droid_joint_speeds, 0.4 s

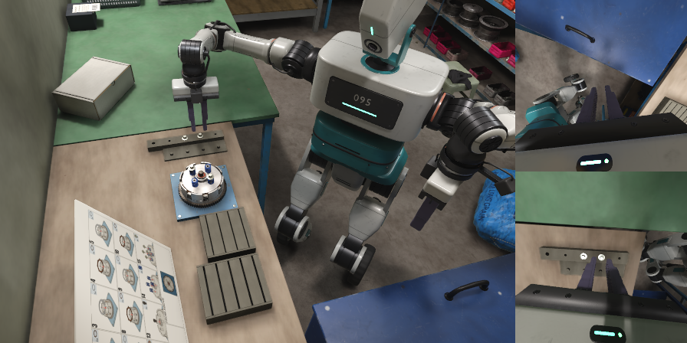R joints -21 84 41 120 -85 110 -15, 315 -435 66, 0 0 -100, -68 73 0, 24. L joints 142 48 -117 102 -55 98 -51, 400 249 206, 0 0 -100, 99 -17 0, 20. Torso joints 279. Base. Camera 989 171 855, -58 -33 -74, -54 84 5

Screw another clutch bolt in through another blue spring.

[0.06, -0.04, -0.05, 0.01, -0.03, 0.01, -1.39, 0.81, 0.00, 0.00, 0.00, 0.00, 0.00, 0.00, 0.00, 0.84, 0.000, 0.000, 0.000, 0.000]
